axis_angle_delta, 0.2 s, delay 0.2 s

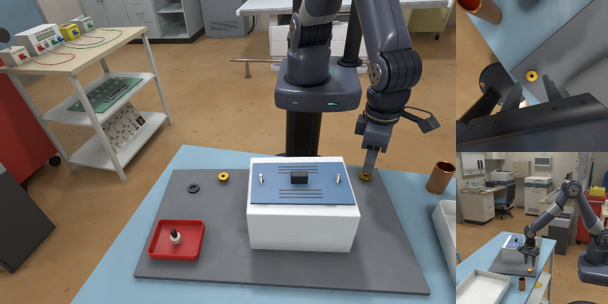R 481 156 876, 0 1 -100, 96 -27 -1, 45. Base. Camera 1026 -6 1345, -73 -25 -63, -23 97 -12

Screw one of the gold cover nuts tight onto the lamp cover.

position: 0.0 0.0 -0.9; rotation: -0.57 0.10 0.82 1.1
base: 0.0 0.0 0.0
